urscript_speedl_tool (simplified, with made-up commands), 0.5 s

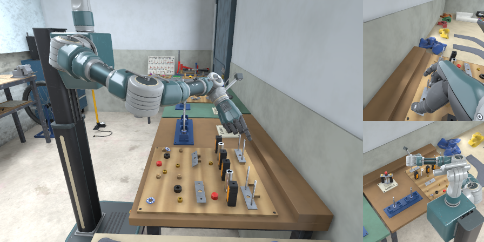R 238 328 690, 55 83 0, 0 0 -100, 50, tips 15 2 125, 15 91 126, 6 44 75, -10 40 66, -21 39 60. Base. Camera 440, 0 38 92, 100 -1 0

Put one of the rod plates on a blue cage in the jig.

speedl(in_tool([-0.007, 0.003, 0.013, -0.01, 0.00, 0.02]), a=5)
rq_move(123)
set_thumb([0.000, 0.000, 0.000])
set_index([0.000, 0.000, 0.000])
set_middle([0.000, 0.000, 0.000])
set_ring([0.000, 0.000, 0.000])
set_little([0.000, 0.000, 0.000])
set_base([0.000, 0.000, 0.000])
